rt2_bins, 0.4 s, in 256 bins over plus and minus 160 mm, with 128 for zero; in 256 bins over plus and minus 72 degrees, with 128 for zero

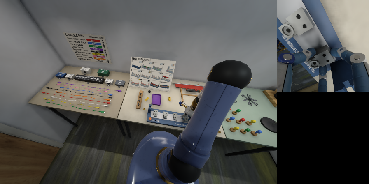R 399 -151 52, 1 1 -100, 51 -86 -1, 37, tips 0 -26 147, 23 14 147, -23 13 146. Base. Camera 14 164 790, 61 11 -79, 18 -98 0

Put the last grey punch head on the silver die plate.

0 127 128 141 128 128 128 166 128 121 128 134 131 128 123 131 128 128 128 128
